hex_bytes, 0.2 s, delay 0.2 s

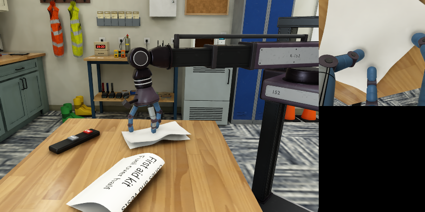R -26 333 773, 17 99 -4, -31 9 95, 66, tips 0 -23 147, 67 38 146, -20 11 147. Camera 1260, 0 31 95, 100 -1 0

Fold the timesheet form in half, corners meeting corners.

8008008008008008008AA800800800800800800800800800
